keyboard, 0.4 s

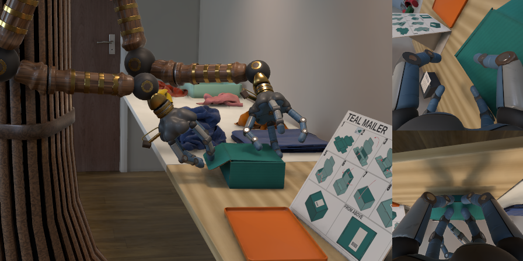R 38 459 1805, 64 76 6, 48 -46 75, 31, tips 0 -25 179, 25 0 178, 0 26 180, -26 -1 180. L 265 399 1795, 20 66 -73, -98 20 -8, 109, tips 0 64 179, 65 0 178, 0 -65 179, -66 -1 179. Base. Camera 1323, 1 20 98, 100 -3 0

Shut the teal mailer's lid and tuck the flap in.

R> a5 r26 i1 l5 x1 middle 0 -3 -1 ring 3 1 -2 L> d7 r1 k1 j8 ring 1 0 0
